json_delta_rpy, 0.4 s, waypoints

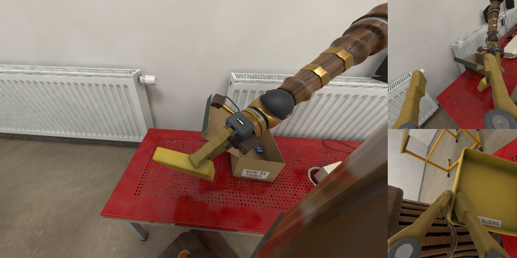R 270 -168 243, 19 91 -36, 21 -40 -89, 2. L 411 56 462, 10 -99 -7, -99 -9 -7, 100. Head -40 38. Camera 149 -56 456, 59 -51 -62, -64 -76 1

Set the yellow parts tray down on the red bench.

{"right": {"position": {"x": 73.0, "y": 69.2, "z": -88.1}, "rotation": {"roll": -26.1, "pitch": -15.1, "yaw": -2.6}, "grip": 0.00}, "left": {"position": {"x": -0.1, "y": 0.0, "z": 0.0}, "rotation": {"roll": 0.0, "pitch": -0.1, "yaw": -0.1}}, "head": {"pan": -0.1, "tilt": 0.0}}
